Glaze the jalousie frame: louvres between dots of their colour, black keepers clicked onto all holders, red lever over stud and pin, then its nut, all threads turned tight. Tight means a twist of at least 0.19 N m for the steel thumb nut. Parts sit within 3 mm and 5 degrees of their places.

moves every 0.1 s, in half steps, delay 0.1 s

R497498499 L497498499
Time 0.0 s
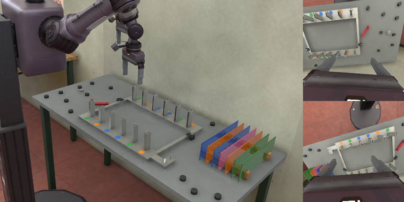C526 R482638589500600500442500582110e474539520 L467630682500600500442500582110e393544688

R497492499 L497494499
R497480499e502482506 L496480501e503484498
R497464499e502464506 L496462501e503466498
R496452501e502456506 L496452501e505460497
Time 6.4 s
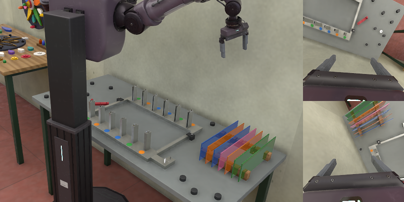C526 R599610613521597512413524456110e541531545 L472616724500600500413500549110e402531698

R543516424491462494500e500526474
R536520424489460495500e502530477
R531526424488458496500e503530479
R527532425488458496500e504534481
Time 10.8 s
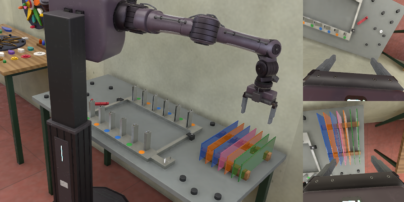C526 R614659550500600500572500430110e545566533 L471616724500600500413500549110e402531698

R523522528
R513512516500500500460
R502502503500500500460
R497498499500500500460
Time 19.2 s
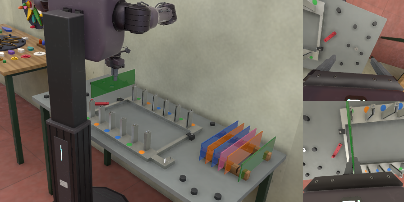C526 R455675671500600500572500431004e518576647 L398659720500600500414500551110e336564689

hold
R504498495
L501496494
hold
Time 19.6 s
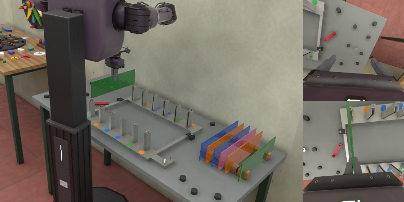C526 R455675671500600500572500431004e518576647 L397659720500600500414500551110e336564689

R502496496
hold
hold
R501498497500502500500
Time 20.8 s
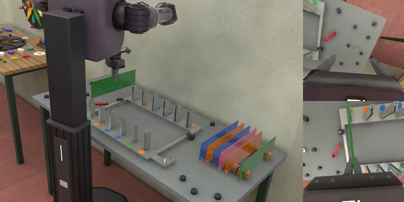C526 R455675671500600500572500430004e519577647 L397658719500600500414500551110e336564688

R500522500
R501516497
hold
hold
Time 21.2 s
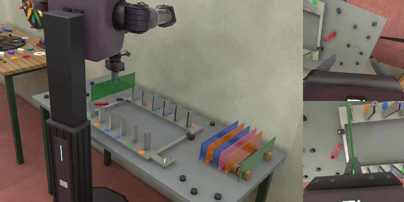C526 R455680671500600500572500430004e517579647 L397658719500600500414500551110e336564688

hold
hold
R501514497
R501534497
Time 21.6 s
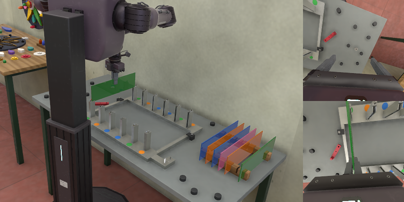C526 R455680671500600501572500430004e517579647 L397658719500600500414500551110e336564688

R501556497
R501570497
R501570497
R501560497
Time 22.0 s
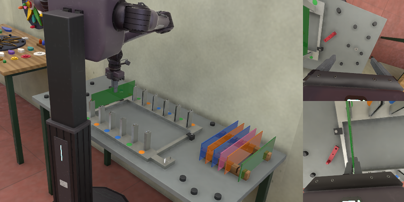C526 R455694671500600500572500430004e515586647 L397658719500600500414500551110e336564688

R501538497
R499518496
R501504497
hold
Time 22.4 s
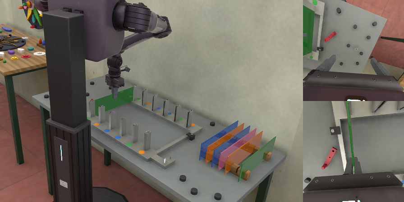C526 R455702671500600500572500430004e512592646 L397658719500600500414500551110e336564688

hold
R501500497500500500518
hold
hold
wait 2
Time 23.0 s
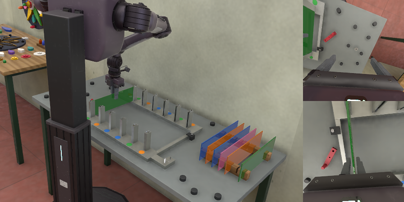C526 R455702671500600500572500430022e512592646 L397658719500600500414500551110e336564688

hold
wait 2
R501474497e502480506
R502448496
R506424494
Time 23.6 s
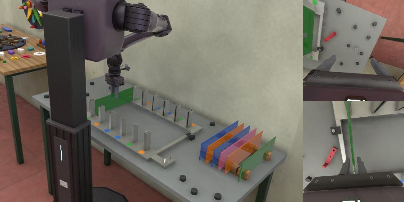C526 R455698671500600500572500430022e513591647 L397658719500600500414500551110e336564688

R514412488
R537426476
R561452462
R582472450
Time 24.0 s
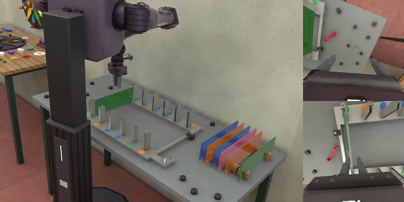C526 R461682668500600501572500430022e521581645 L397659719500600500414500551110e336564688

R594482443e579472445
R597486441e581470434
R596488442e577476425
R593488441e574478415
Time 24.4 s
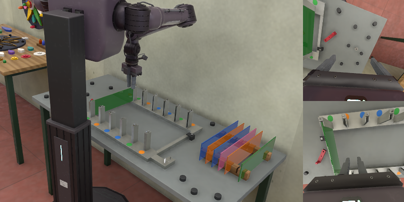C526 R481678656500600501572500430022e539574633 L398658719500600500414500551110e336564688

R595488440e568472410
R596488442
R596488442
R596488442e544494375
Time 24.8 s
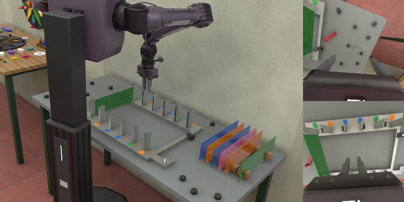C526 R502676643500600500572500430022e554569611 L397658719500600500414500551110e336564688

R596488442e534508363
R595488440e515514356
R594488436e501510360
R593486434
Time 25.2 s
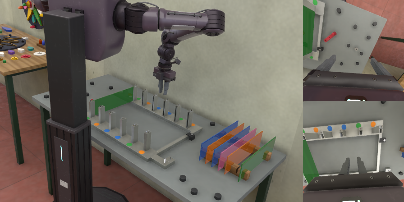C526 R523673630500600500572500430022e561569581 L398658719500600500414500551110e336564688

R590486436
R591488438
R592488437
R592488437
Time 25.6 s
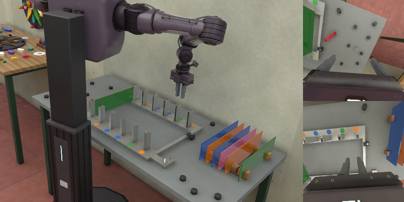C526 R543670616500600501572501430022e556571552 L398658719500600500414500551110e336564688

R591486438
R591486438
R590488436
R590488436499498498500
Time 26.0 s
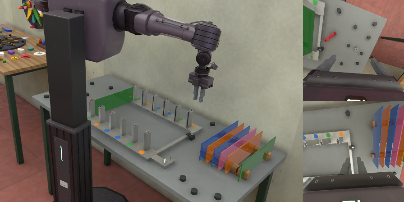C526 R564667603500600501572501430022e547573536 L398658719500600500414500551110e336564688

R589488439
R584488442
R575488446
R555490459
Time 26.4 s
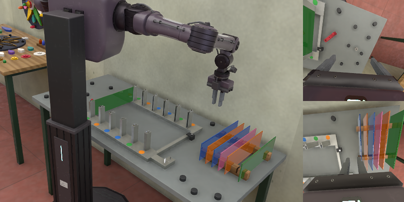C526 R583665589500600500572500431022e544573531 L398658719500600500414500551110e336564688

R536494474
R517496489
hold
R497498499
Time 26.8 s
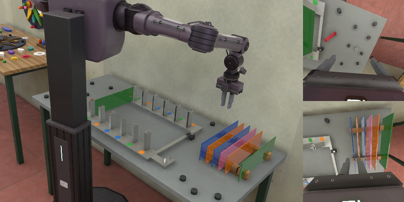C526 R590664584500600500572500431022e544572532 L398658719500600500414500551110e336564689

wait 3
R497498499
R496498501
hold
hold
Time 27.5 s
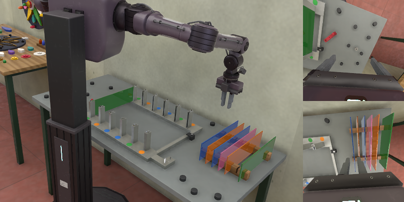C526 R590664585500600500572500431022e544572532 L398658719500600500414500551110e336564688

hold
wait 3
R497522499
R497548499
R499576498
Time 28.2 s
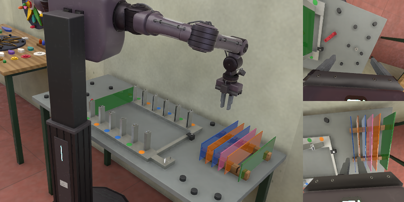C526 R590668585500600500572500431022e544572532 L398658719500600500414500551110e336564688

R500596500
R499604498
R499600498
R499586498
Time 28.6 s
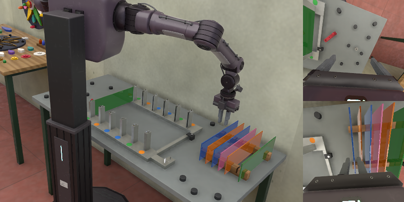C526 R590689585500600500572500431022e550572540 L398658719500600500414500551110e336564689

R497568499
R494546499
R496528498
hold
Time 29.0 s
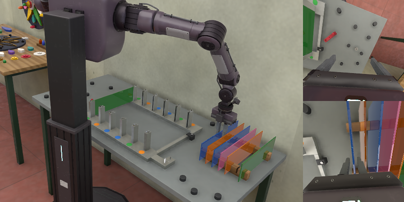C526 R590703585500600500572500431022e555575551 L398658719500600500414500551110e336564688

R498500501
hold
R497498499500500500478
R499498498
hold
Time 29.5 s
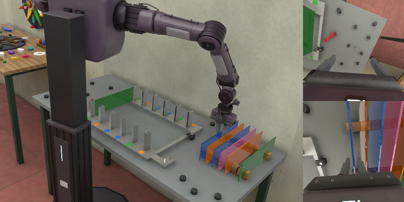C526 R590704585500600500572500431022e556575552 L398658719500600500414500551110e336564688

hold
hold
hold
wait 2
R497484499
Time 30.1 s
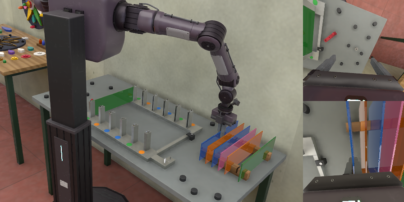C526 R590704585500600500572500431004e556575552 L398658719500600500414500551110e336564688

R497468499
R497446499
R496428498
R496412501
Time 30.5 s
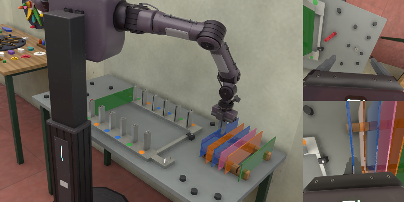C526 R590698585500600500572500431004e554574547 L398658719500600500414500551110e336564688

R491406504
R475416517
R458434528
R438456541
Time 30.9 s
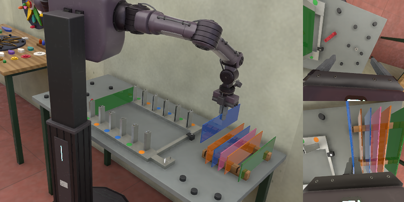C526 R587679586500600500572500431004e547571536 L398658719500600500414500551110e336564688

R421472555
R413482560
R408486561
R407488559
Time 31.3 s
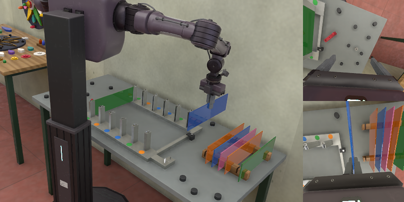C526 R572672598501600500572500431004e547571535 L398658719500600500414500551110e336564689

R409488558
R410490559
R410492559
R410496559
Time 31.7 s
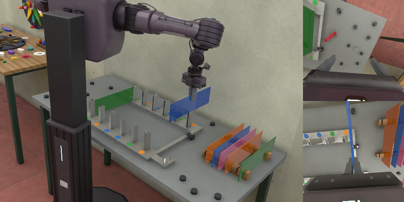C526 R552670611501600500572500431004e552571543 L398658719500600500414500551110e336564688

R408498561
R408498561e531506604
R409498558
R409496555
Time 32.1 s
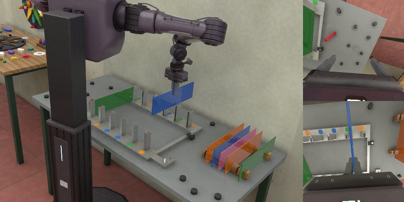C526 R532670625500600500572500431004e559573562 L398658719500600500414500551110e336564688

R404498547
R401498539
R397498532501500502500e482500625
R396498523e469484631
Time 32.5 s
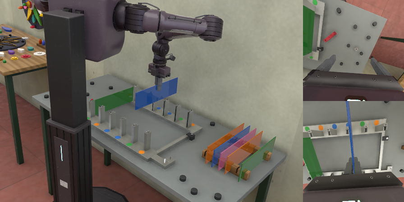C526 R511670636501600500572500431004e560577588 L398658719500600500414500551110e336564688

R402502519e458492621
R418510513e457508595
R439516509e465514566
R464516504
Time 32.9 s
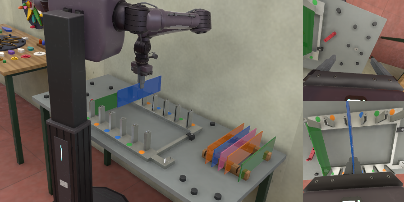C526 R490671641500600500572500431004e553576614 L397658719500600500414500551110e336564688

R486514500
R496508498
hold
hold
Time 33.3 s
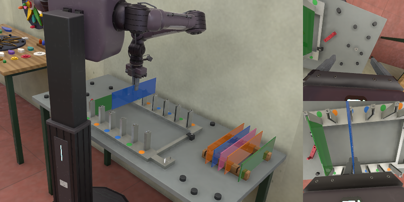C526 R485675642500600500572500431004e549579619 L398658719500600500414500551110e336564688

hold
hold
hold
R504498495
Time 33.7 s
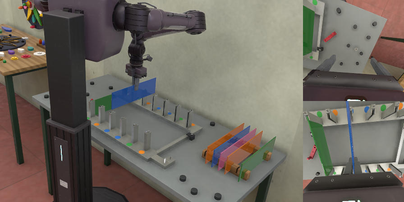C526 R485675642500600500572500431004e549579619 L397658719500600500414500551110e336564688

hold
hold
hold
hold
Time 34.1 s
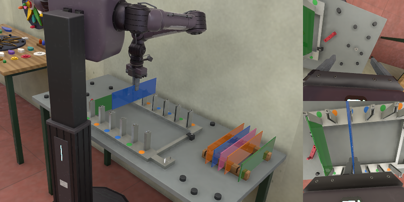C526 R485675642500600500572500431004e550579619 L398658719500600500414500551110e336564688

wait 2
R501512497
R502524499
R501524497
R501516497
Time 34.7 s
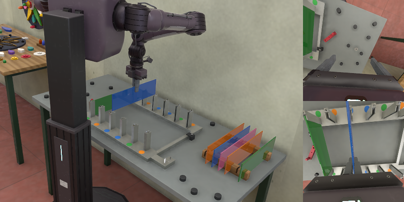C526 R485677642500600500572500431004e549580619 L397658719500600500414500551110e336564688

R501506497
hold
hold
R501516497
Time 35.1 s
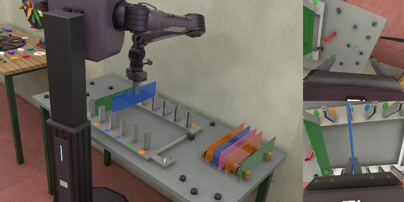C526 R485680642500600500572500431004e549582619 L398658719500600500414500551110e336564688

R501536497
R501556497
R501568497
R499570498
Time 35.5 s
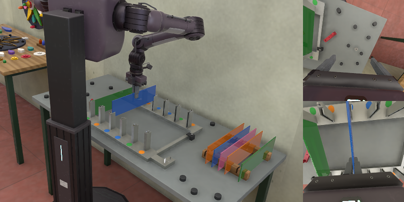C526 R485688642500600500572500431004e548586619 L397658719500600500414500551110e336564688

R499560498
R501540497
R501518497e495506503
R501504497e496496508
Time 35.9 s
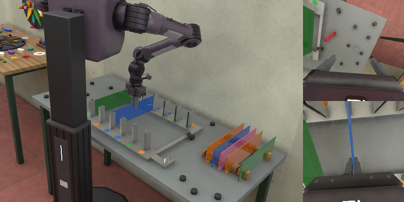C526 R485701642500600500572500431004e545594619 L398658719500600500414500551110e336564688

Re498498504
R501500497
hold
R501500497500500500518
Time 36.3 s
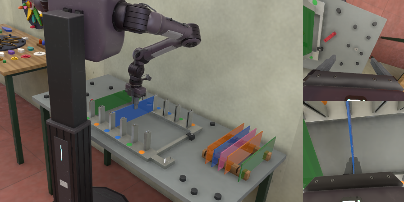C526 R485702642500600500572500431004e545593619 L397658719500600500414500551110e336564688

hold
hold
hold
hold
hold
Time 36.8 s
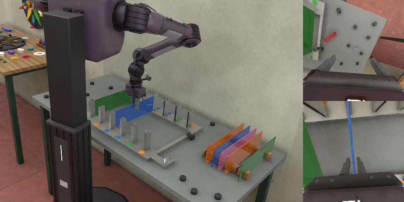C526 R485702642500600500572500431022e545594619 L397658719500600500414500551110e336564688

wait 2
R501476497
R501450497
R501428497
R501420497
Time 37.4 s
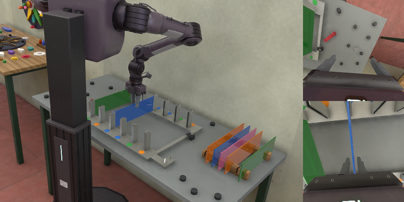C526 R485697642500600500572500431022e546591619 L397658719500600500414500551110e336564688

R501434497
R501458497
R502480499
R502494499
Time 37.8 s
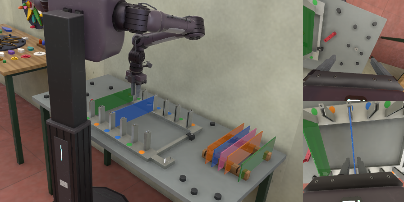C526 R485683642500600500572500431022e549584618 L397658719500600500414500551110e336564688

hold
hold
hold
B499499500
B493493500
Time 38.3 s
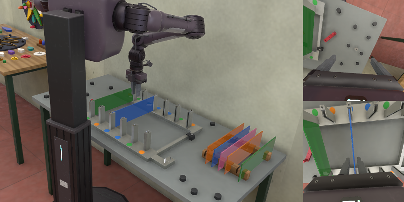C526 R485682642500600500572500431022e549584618 L397658719500600500414500551110e336564688

B483483500
B472473500
B467469500
B469471500
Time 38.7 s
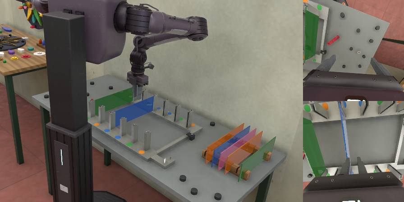C526 R488682631500600500572500431022e551584609 L400659708500600500414500551110e338564679

B478479500
B490490500
hold
hold
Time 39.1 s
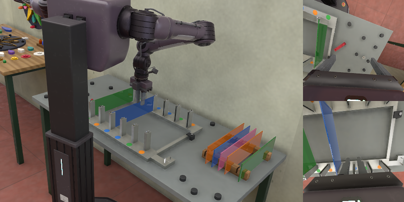C526 R492682618500600501572501431022e555584596 L404657695500600501414499551110e342564666

hold
hold
hold
hold
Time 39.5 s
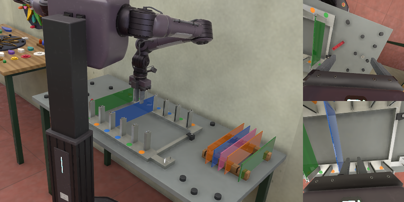C526 R491682621500600500572500431022e554584597 L403659698500600500414500551110e341564666

hold
hold
hold
R523496495
